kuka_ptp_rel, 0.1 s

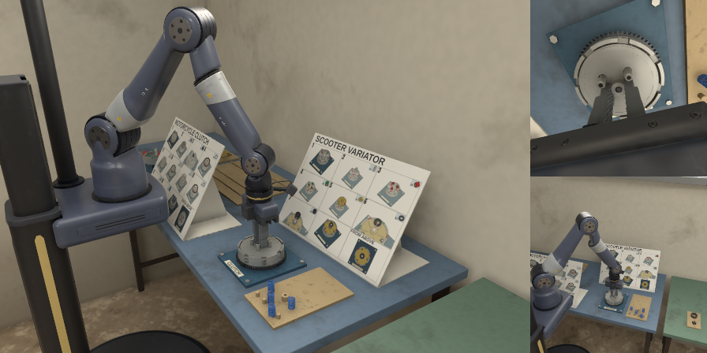R joints 50 49 98 1 33 -49, 327 -311 65, 0 1 -100, -1 -100 -1, 18. Torso joints 574. Base. Camera -159 -1182 639, 47 80 -37, 86 -51 -2

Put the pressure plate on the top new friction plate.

PTP_REL {A1 -0.02, A2 -0.01, A3 0.07, A4 -0.08, A5 -0.05, A6 0.10}
GRIP(28.2)
